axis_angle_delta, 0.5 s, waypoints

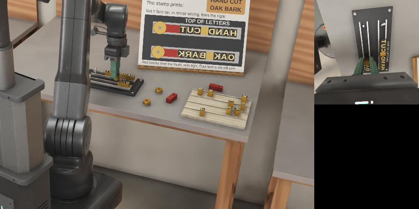R 507 126 914, 0 0 -100, 98 22 0, 17. Camera -920 -749 1800, 77 38 -52, 48 -88 7

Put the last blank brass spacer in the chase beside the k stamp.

position: 0.0 0.1 -0.9; gripper: 1.1
